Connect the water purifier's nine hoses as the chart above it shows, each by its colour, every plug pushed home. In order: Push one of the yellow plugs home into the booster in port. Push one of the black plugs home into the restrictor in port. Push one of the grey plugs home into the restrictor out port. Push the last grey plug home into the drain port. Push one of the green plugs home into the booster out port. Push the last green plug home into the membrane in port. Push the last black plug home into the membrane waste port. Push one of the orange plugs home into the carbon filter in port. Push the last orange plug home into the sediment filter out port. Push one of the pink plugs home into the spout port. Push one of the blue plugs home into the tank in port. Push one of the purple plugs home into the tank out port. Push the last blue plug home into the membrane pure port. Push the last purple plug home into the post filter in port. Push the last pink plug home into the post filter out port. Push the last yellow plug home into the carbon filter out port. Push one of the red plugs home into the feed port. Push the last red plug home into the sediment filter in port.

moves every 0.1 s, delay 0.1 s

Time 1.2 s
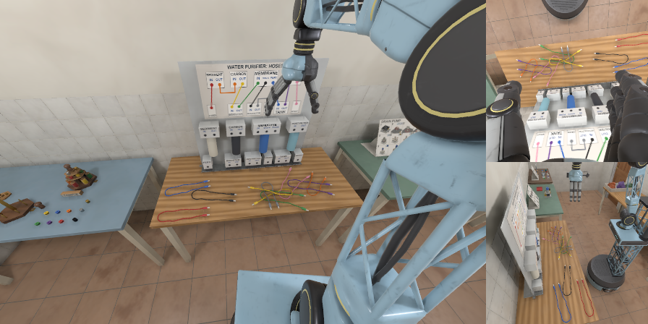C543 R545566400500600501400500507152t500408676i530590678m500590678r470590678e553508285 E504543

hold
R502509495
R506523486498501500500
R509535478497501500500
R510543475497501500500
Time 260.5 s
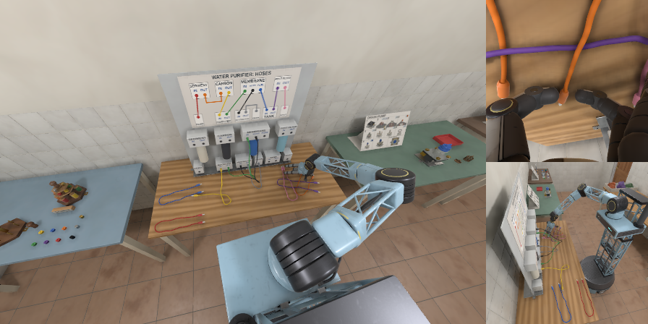C550 R619770445502595532404493527024t500476657i530625657m500523660r470625657e647637334 E484550

hold
hold
Rt500502502m500496500
Rt500504501m500495500
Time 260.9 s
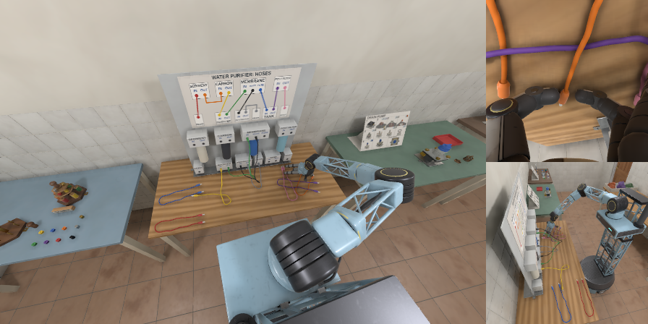C550 R619770445502595532404493527023t500476657i530625657m500523660r470625657e647637334 E484550

R499504500m500495500
Rt500503501m500495500
Rt500502501m500495500
Rt500502501m500495500
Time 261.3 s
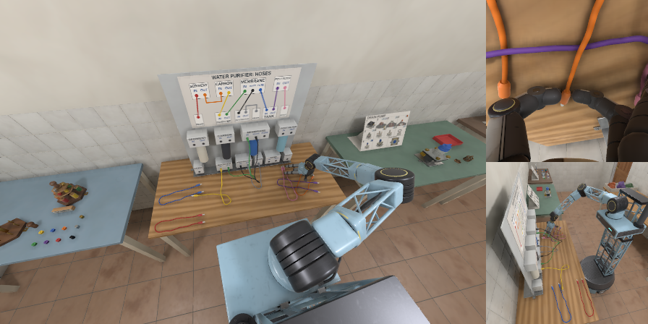C550 R619770445503595532404493527015t500479656i530625657m500518660r470625657e647637334 E484550

Rm500495500
Rt500502500i500498501m500494497r500499501
Rt500509496i500495504m500484490r500496503
Rt500515492i500493506m500475483r500492506
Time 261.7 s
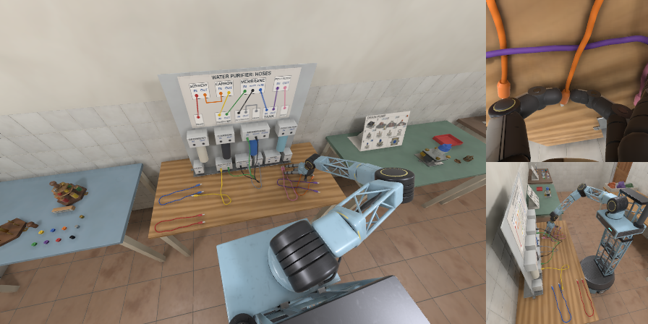C550 R619770445502595532404493527011t500480657i530625657m500514661r470625657e647637334 E484550

Rt500517491i500492506m500473482r500493506
Rr500492506
Ri500492506r500492506
Ri500492506r500492506
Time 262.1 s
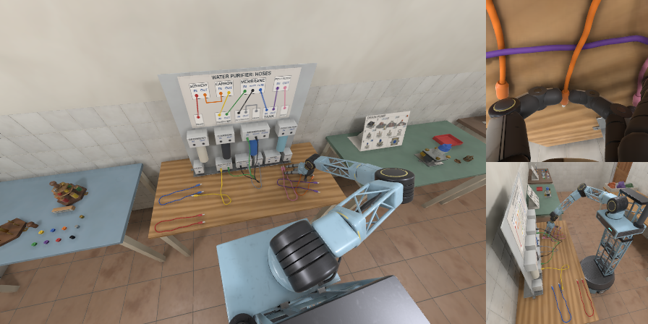C550 R619770445501595532404492527007t500481656i530621660m500511658r470617663e647638334 E484550

Rr500492505
Rt500517491r500492505
R501498499i500492506r500492505
R501487498r500492504e503491496
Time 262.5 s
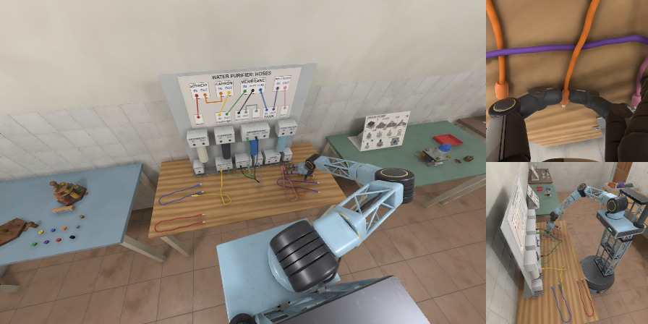C550 R619770445501595532404492527007t500481656i530620660m500511658r470607670e647638334 E484550

R503478496t500517491i500492506m500474483e505483493
R505473493500501499500t500516492i500492505m500475485r500496502e506480491
R506474491499503499500t500513494i500492505m500480488r500494503e507480492
R508476490499503499500t500509496i500492505m500485492r500492503e506480490
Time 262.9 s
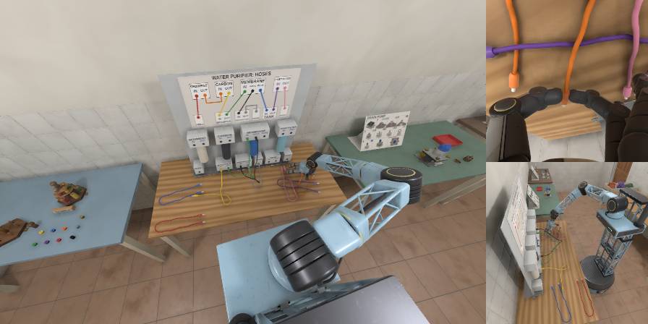C550 R620763443502595532404493528007t500482657i530611667m500512659r470599675e649633331 E484550

R511475486499504499500i500492505r500495502e507477486
R515469481499506498500t500508496i500492504m500486493r500497501e508471482
R520464476499508498500t500510495i500491504m500484491r500501500e509468477
R524462473499509498500t500512494i500492504m500481489r500501499e509467473
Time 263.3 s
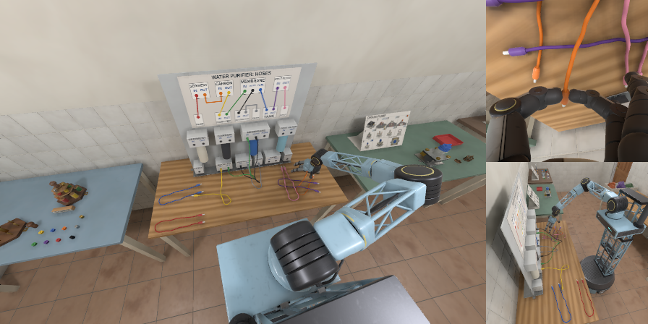C550 R625751436507595531406495535008t500481657i530601673m500512660r470592677e652621324 E484550

R530464473498510498500t500514492i500495503m500479486r500502499e507466473
R535466476498509499500t500515491i500498501m500476484e505470475
R539469481497507499500t500516490m500474482e505476474
R542473487497505500500t500517490m500473481
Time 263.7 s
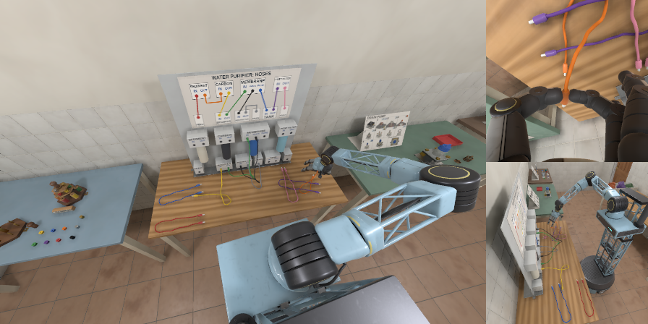C550 R635737426513595529411498546007t500482657i530594676m500512660r470593677e655607312 E484550

R544477492498504501500
R545480495498503501500t500516491m500475483e503493485
R546482497498503501500t500513493i500497501m500480487r500497501e503498487
R547482498498503501500t500509495i500495502m500485491r500495502e503501489
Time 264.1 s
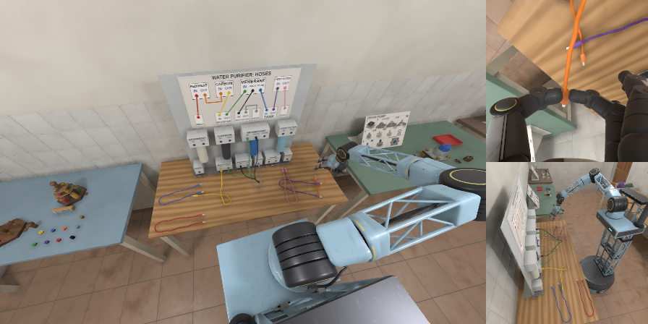C550 R656724420515596525415499553007t500482657i530594676m500512660r470594676e657601304 E484550

R546481498498502500500t500508496i500497501m500486493r500497501e502500492
R546480498498501500500i500501500m500485492r500501500e502501493
R542479499m500486492e502503495
R536480501499500501500i500503499
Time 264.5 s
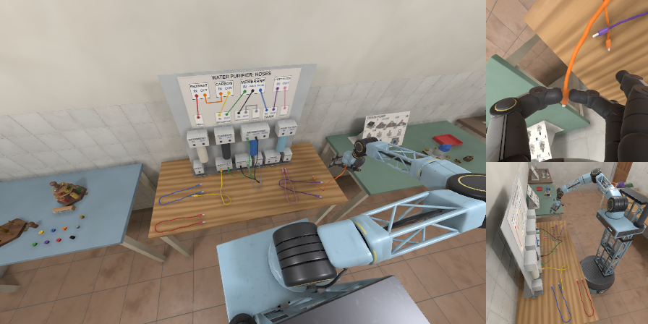C550 R677716419514597522417500555008t500481658i530591677m500512660r470591678e658602299 E484550

R530478503499498501500r500501499
R527476503498497500500
R524474504498496500500t500510494i500501500m500484490r500501499e499500504
R521471506499495500500t500512493m500481488
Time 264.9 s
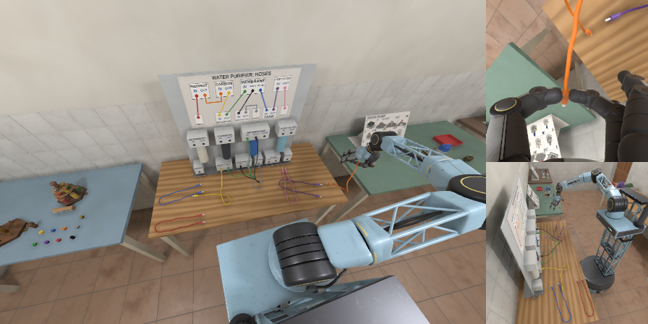C550 R691706419512597520415499553008t500481658i530593677m500512660r470593677e658602299 E484550

R517470506499494500500t500514492m500479486r500501500
R512467506499493500500t500515491m500476484
R507463505499492500500t500517490m500474483e497491505
R504458504499492500500t500517489m500473481e497489504
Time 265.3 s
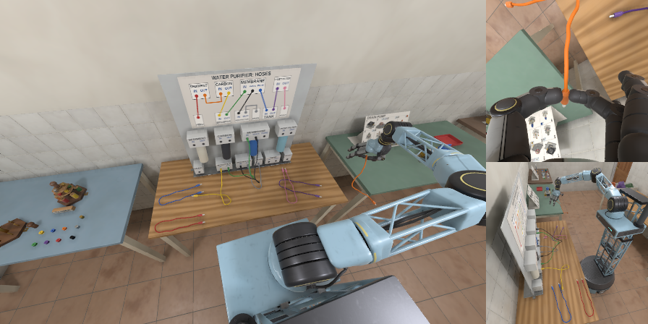C550 R698693422509598520411499545007t500482658i530594677m500512660r470594676e657600301 E484550

R499455503498491500500e495484503
R493452502498491500500e494480503
R489452502498491501500e493479502
R488452501498491501500e492478501
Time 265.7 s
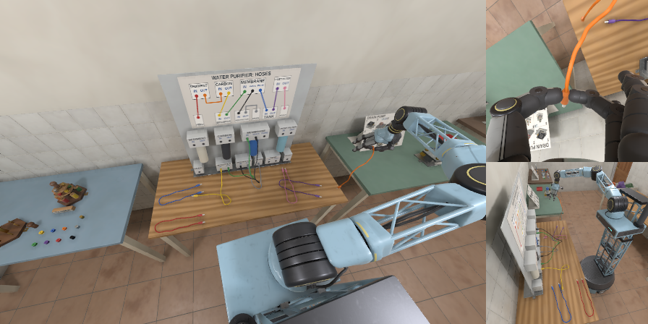C550 R697673423506598519405500532007t500482657i530594677m500512660r470594676e655593302 E484550

R488456501499491500500e494481501
R490464501499493500500e495486501
R493476500499495501500
R497490500
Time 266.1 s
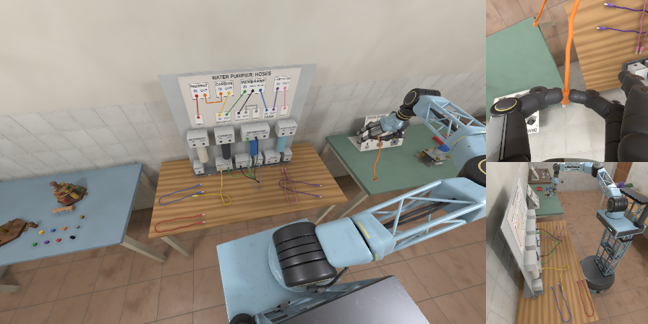C550 R693655424504598518402500520007t500482657i530594677m500512660r470594676e652585302 E484550

Rt500516490m500475483
Rt500513493i500497501m500480488r500497501
Rt500509495i500495502m500485492r500494502
Rt500508496i500497501m500487493r500497501
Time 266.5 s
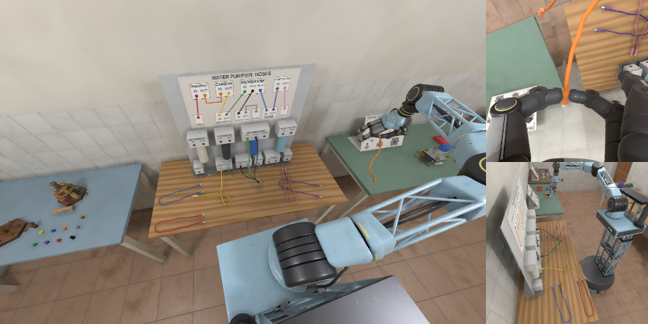C550 R692652424503598518402499518007t500482658i530594677m500512660r470594676e652584303 E484550

Ri500501500r500501500
hold
hold
Ri500501499r500501499
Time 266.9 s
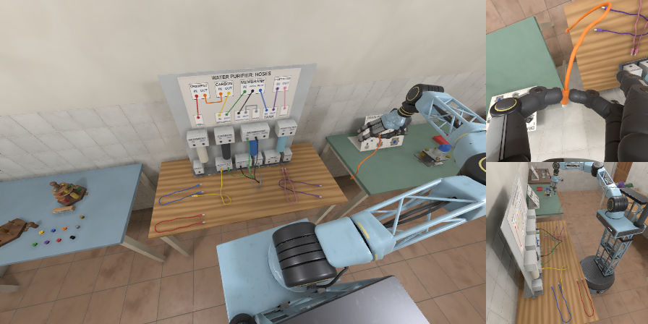C550 R692652424503598517402499518007t500481658i530593677m500512660r470593677e652584303 E484550

hold
hold
hold
hold
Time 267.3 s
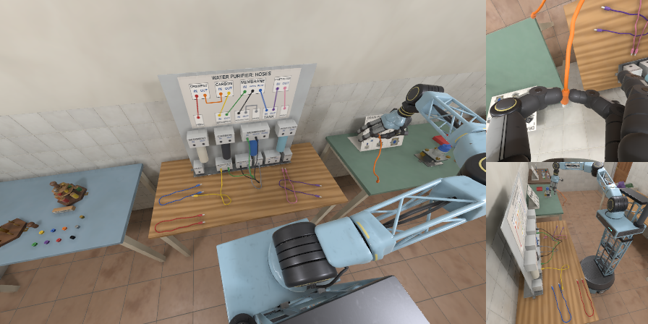C550 R692652424503598517402499518007t500481658i530593677m500512660r470593676e652584303 E484550

hold
hold
hold
hold
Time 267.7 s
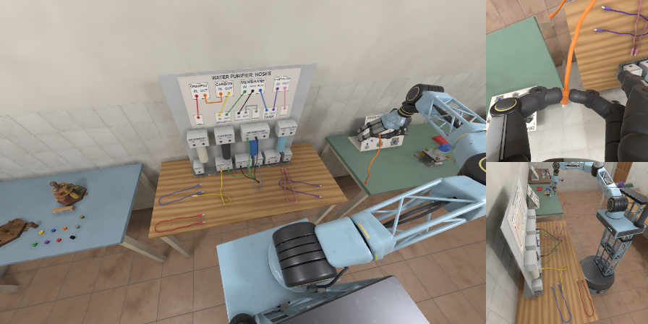C550 R692652424503598517402499518007t500481658i530593677m500512660r470593676e652584303 E484550

hold
hold
hold
hold
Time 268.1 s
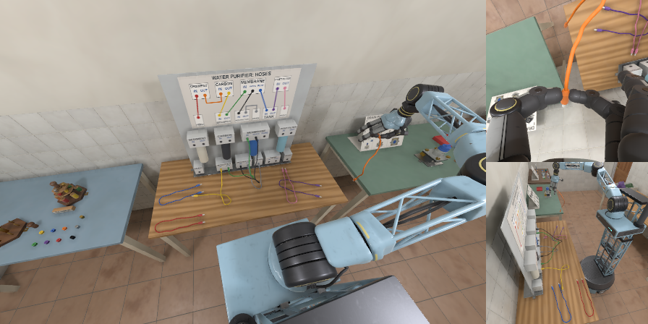C550 R692652424503598518402499518007t500481658i530593677m500512660r470593676e652584303 E484550

hold
hold
hold
hold
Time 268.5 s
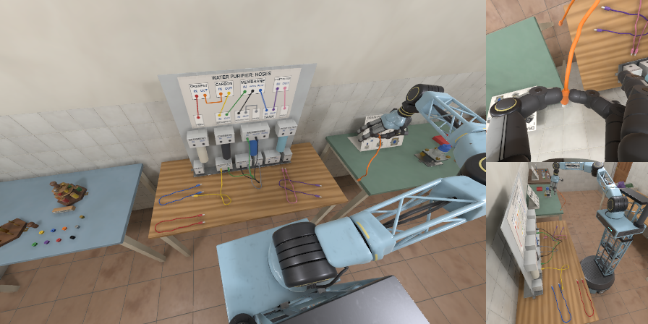C550 R692652424503598517402499518007t500481658i530593677m500512660r470593676e652584303 E484550

hold
hold
hold
hold
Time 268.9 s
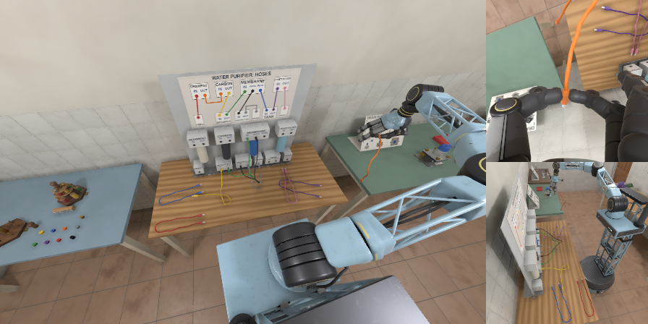C550 R692652424503598517402499518007t500481658i530593677m500512660r470593676e652584303 E484550

hold
hold
hold
hold
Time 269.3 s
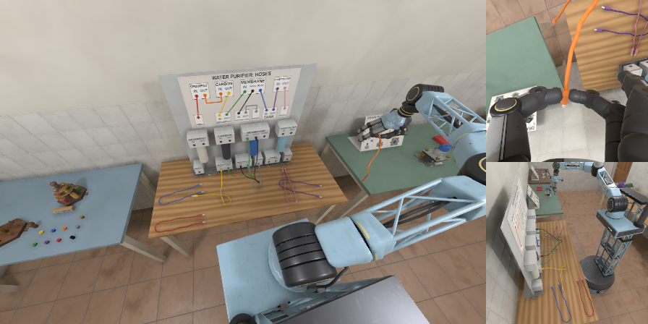C550 R692652424503598517402499518007t500481658i530593677m500512660r470593676e652584303 E484550

hold
hold
hold
hold
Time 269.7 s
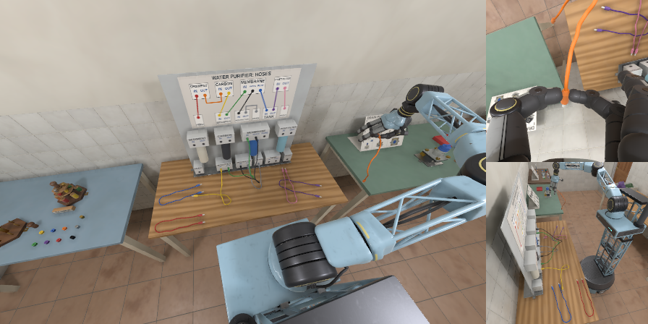C550 R692652424503598517402499518007t500481658i530593677m500512660r470593676e652584303 E484550

hold
hold
hold
hold
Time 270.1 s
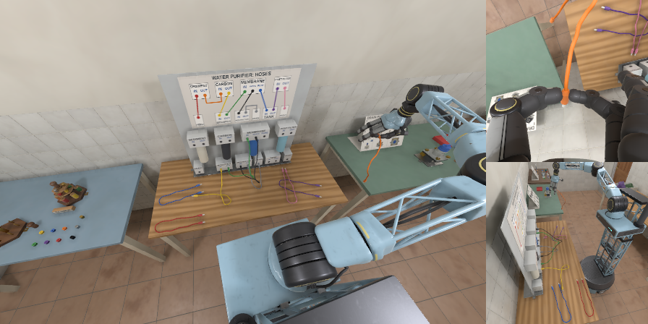C550 R692652424503598517402499518007t500481658i530593677m500512660r470593676e652584303 E484550

hold
hold
hold
hold
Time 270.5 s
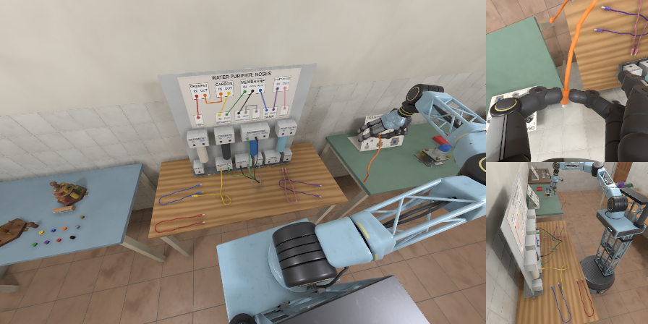C550 R692652424503598517402499518007t500481658i530593677m500512660r470593676e652584303 E484550

hold
hold
R487499496500499500500
R475499493
